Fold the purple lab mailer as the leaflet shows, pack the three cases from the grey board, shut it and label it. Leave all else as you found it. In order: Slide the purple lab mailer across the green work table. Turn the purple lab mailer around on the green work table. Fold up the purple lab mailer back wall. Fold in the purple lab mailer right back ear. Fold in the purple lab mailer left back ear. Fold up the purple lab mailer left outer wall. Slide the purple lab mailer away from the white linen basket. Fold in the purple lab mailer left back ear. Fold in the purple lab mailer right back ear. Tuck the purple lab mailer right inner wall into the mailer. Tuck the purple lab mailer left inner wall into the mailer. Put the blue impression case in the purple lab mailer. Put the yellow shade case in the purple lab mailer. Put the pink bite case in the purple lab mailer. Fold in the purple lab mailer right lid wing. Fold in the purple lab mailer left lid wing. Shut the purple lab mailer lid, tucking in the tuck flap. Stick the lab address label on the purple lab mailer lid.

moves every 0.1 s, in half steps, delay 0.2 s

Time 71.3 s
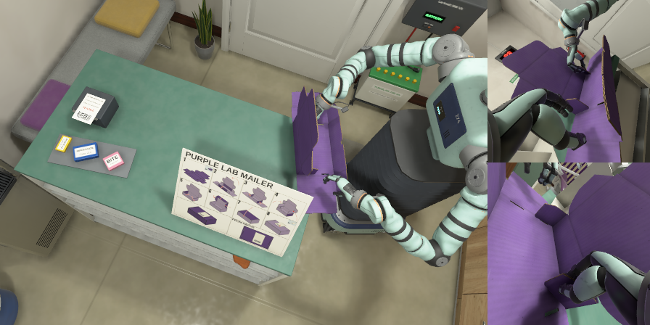C567 R586793413482598500432488428000t512532603i518541605m502542604e651773487 L611785351470593522559536428044t513489604i518433605m503432605e694784291

L526512522507498492500
L497530514
L480542508
L470534506500506500500
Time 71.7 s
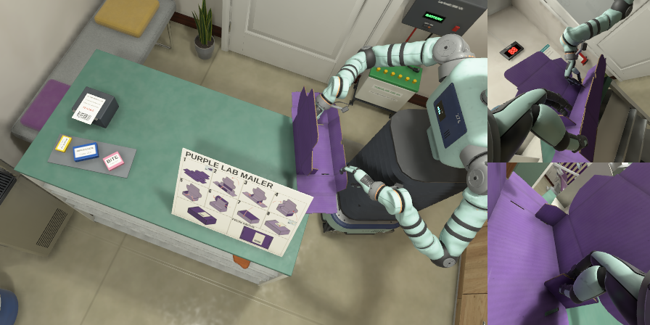C567 R586793413482598500432488428000t511532603i518541605m502542604e651773487 L621784358475593527563537432049t513492604i518429605m503430605e699786293

L466520505500514500500
L466504505500524500500e457486495
L468492506500532500500e446478491
L471488509500536500500e441474492
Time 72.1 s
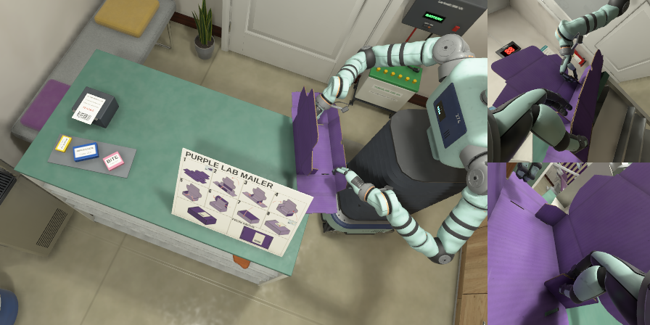C567 R586793413482598500432488428000t511532603i518541605m502542604e651773487 L614791359478593530556537426050t513492604i518429605m503430605e693786294

L474488512500536500500e441474498
L477488515500536500500e443476505
L479488516500536500500e443478511
L480488525500536500500t498498500
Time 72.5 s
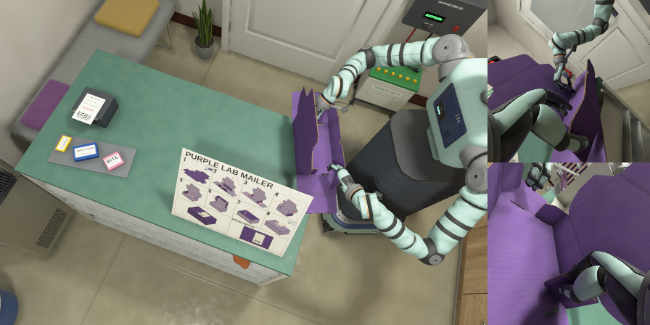C567 R586793413482598500432488428000t512532603i518541605m502542604e651773487 L609788362487593535533538413051t514493604i518429605m503430605e680780294

L484490533500536500500
L489490541500536500500
L496490547500536500500t498498500
L503494552498532499500
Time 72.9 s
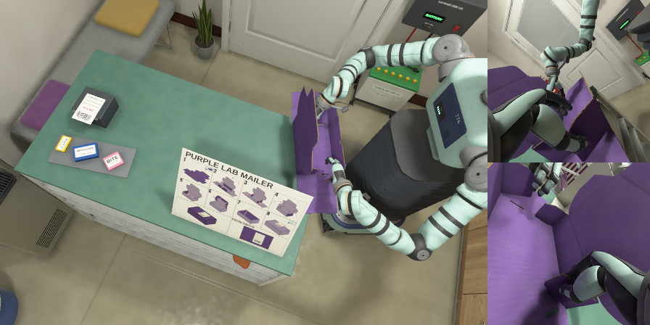C567 R586793413482598500432488428000t512532603i518541605m502542604e651773487 L606787368497593538507538408051t513493604i518429605m503430605e667776299

L512498555496528501500t499497500
L521502552496522501500
L527504544496516501500
L520504526
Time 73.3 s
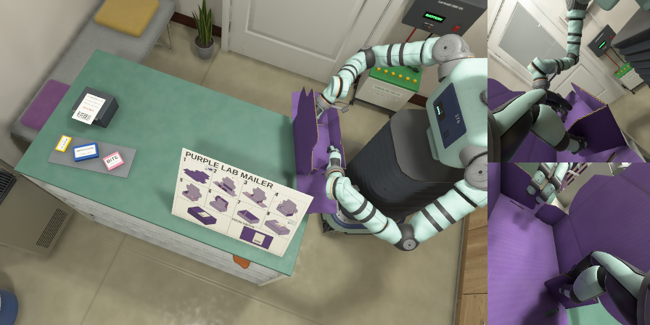C567 R586793413482598500432488428000t512532603i518541605m502542604e651773487 L608787380505593535487536408050t512492604i518429605m503430605e658773306

L507502511500504500500
L501500503500502500500t501498500
hold
hold
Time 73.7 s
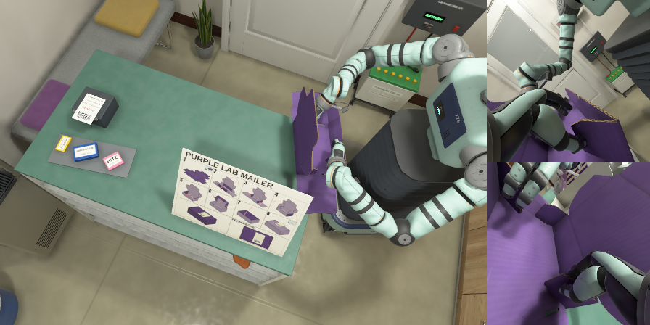C567 R586793413482598500432488428000t512532603i518541605m502542604e651773487 L611787383507594534482535408050t511491604i518429605m503430605e657774307

Lt501499500
hold
Lt501500500
L499498502
hold
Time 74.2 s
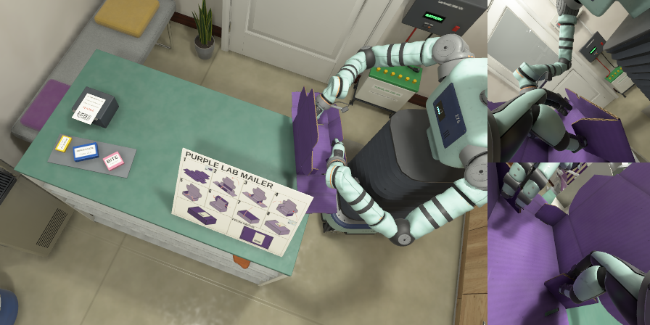C567 R586793413482598500432488428000t512532603i518541605m502542604e651773487 L611787383507594534483534408049t512491604i518429605m503430605e658774307

Lt501500500
L497498497
L486494480503494499500
L474492461507488498500
L474492448509484499500
L482492443511478500500e535512472
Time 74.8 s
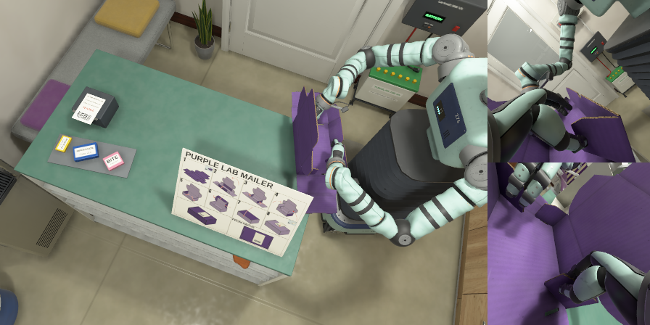C567 R586793413482598500432488428000t512532603i518541605m502542604e651773487 L608786379506593536487537408049t513491604i518429605m503430605e659773305

L493482444515474499500t500501500e547520470
L501472449517472500500
L506464460517470500500
L508462467515470501500
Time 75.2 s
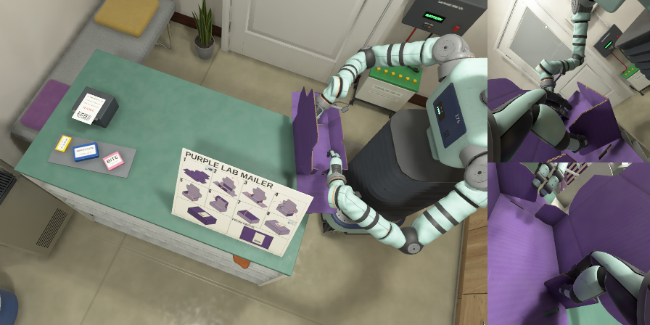C567 R586793413482598500432488428000t512532603i518541605m502542604e651773487 L606783368499589545502545411050t513492604i518429605m503430605e668776298

L504476482508482501500
L501492496
hold
L499498502500500500500
